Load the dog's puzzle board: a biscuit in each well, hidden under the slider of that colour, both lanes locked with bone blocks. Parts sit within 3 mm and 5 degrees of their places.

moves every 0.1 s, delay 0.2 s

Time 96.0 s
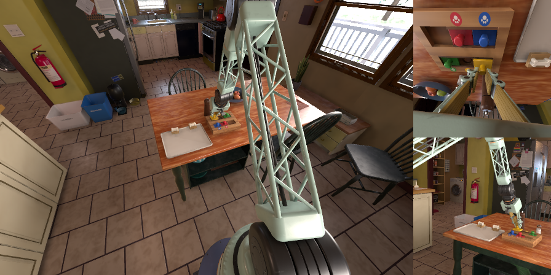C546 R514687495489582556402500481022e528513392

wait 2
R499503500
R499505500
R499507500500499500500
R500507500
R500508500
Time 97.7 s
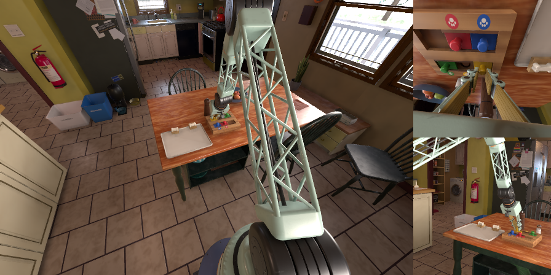C546 R513692495489582556402500480022e527517394

R516500505
R521500508
R526500509
R526500509
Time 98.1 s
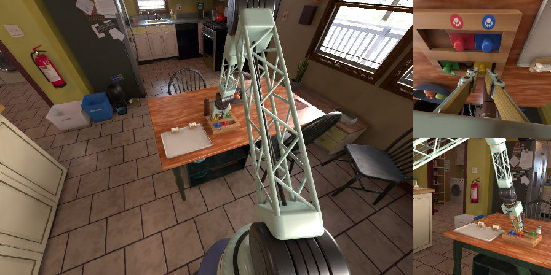C546 R516692496489582555402500480022e530518395

R520500506
R513500505
R506500502
hold
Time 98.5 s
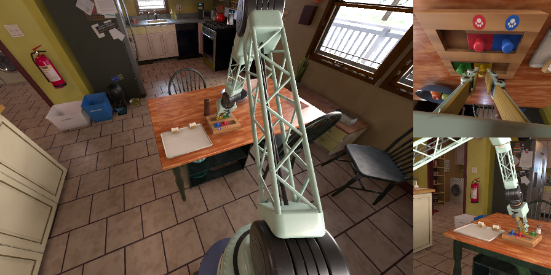C546 R526692499488583555402499480022e537519396

hold
hold
R500500501500501500540
R500500501500500500540
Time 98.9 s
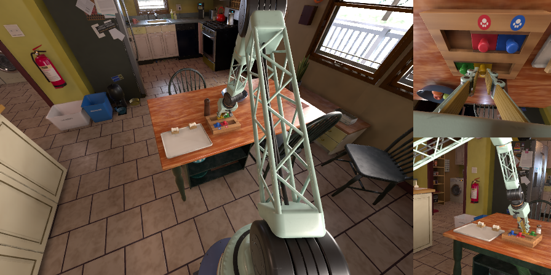C546 R528692499488582555402500480022e538519396

R500500500500500500540
R500500500500500500538
hold
hold
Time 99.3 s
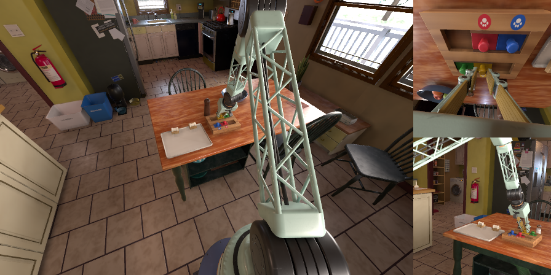C546 R528692499489582555402500481038e538519396

hold
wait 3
R500493500
R499487499
R496481498
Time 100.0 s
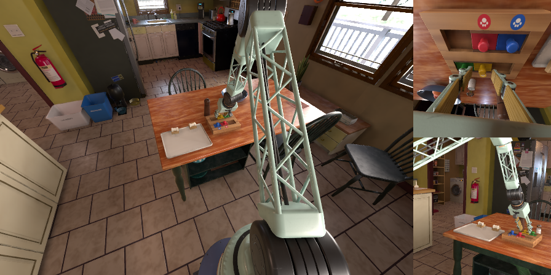C546 R528692499489582555402500481063e538519396

R489482496501500500500
R477484490502499500500
R466489484503497500500
R456494481505496501500
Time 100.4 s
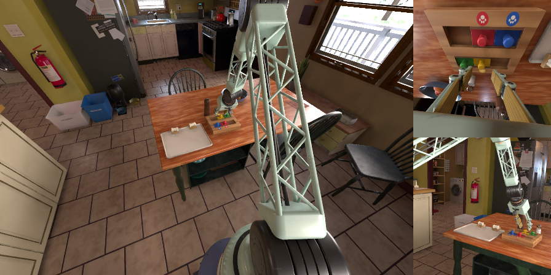C546 R526686499489582556402499481063e537514393

R450498479506495502500
R448500477507495502500
R448501477507495502500
R447500476507494503500
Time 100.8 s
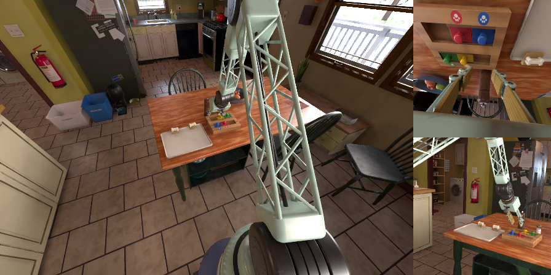C546 R509682492485578561403500476063e527510390

R448501477507494503500
R451504479506495503500
R456507482505495503500
R465512486504496502500
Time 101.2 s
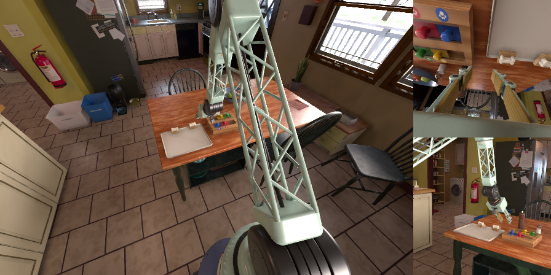C546 R488682482479571567405501470063e513511388

R474515489503497502500
R485516493
R494513497
R499507499
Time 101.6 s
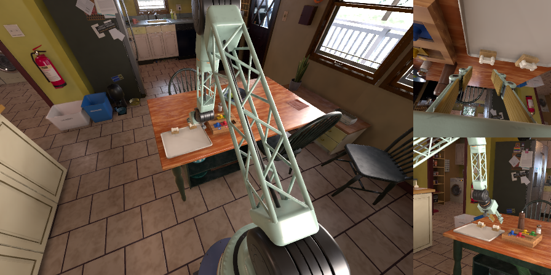C546 R473687476475566570406501465063e502516389

R500504500
hold
R500500500
hold
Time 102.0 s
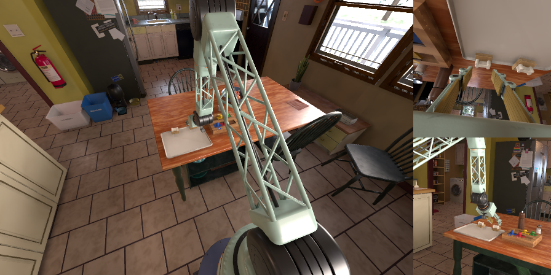C546 R471690475474566571406500465063e500520391

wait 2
R500504501
R500509503
R499513504
R499514504
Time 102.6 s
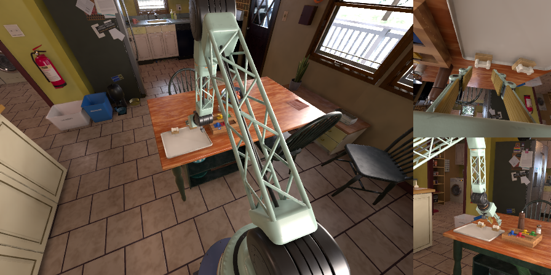C546 R471691475473566570407500465063e500520391

R499512503
R499509503
R499503501
hold
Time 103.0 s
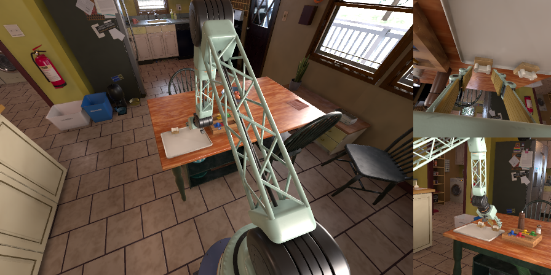C546 R470696477473566570407500464063e500525394

R500501500
hold
hold
hold
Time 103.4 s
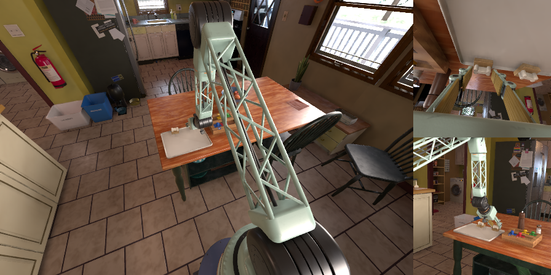C546 R470697477473566570407500465063e499526394

R500500500500500500486
R500500500
hold
hold
hold
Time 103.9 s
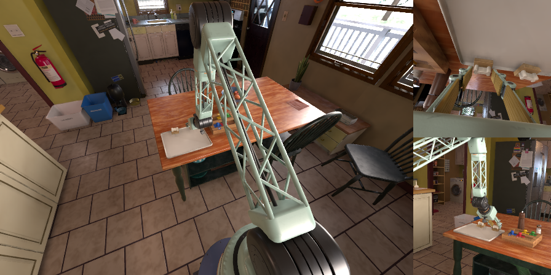C546 R470697477473566570407500465059e499526394

hold
R500500500500500500497
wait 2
R500493500
R500485500
R502475501
R505470502498500500500
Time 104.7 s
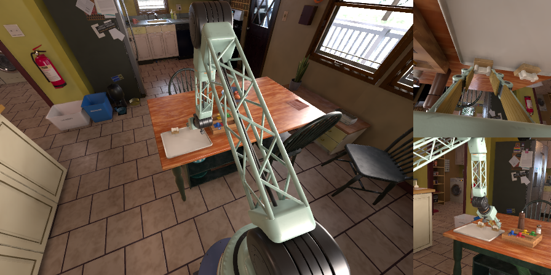C546 R470697477473566570407500465051e500525394

R511469504496500499500
R516472507495501498500
R522479510495501498500
R527485512495501498500
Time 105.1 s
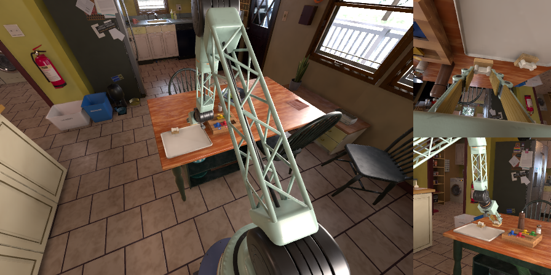C546 R472685478474567569406500465051e503515389

R533490513494501498500
R537495516493501498500
R544498519492501497500
R549500521492502497500
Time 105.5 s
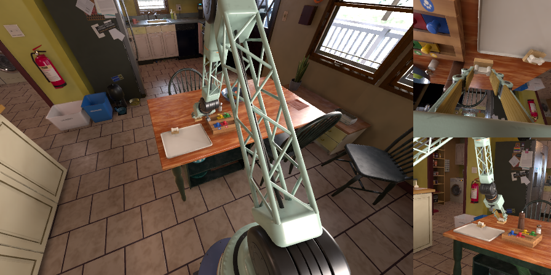C546 R483679482477573564406500466051e512507385

R545503519493502497500
R539505516494502497500
R531508513496501497500
R525512511497501498500
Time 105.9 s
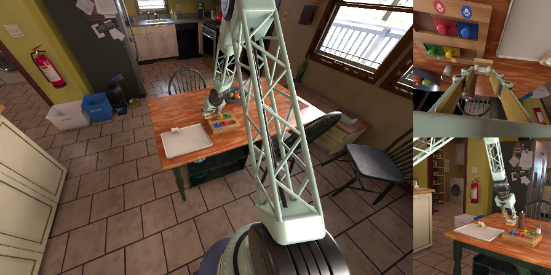C546 R502679490480581556405499468051e524507387

R516514508
R509514505
R504509502
R501505501
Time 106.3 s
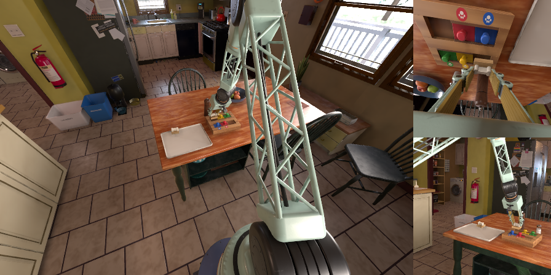C546 R512684494482584551405499468051e531511390

R499502501
hold
R500500500
hold
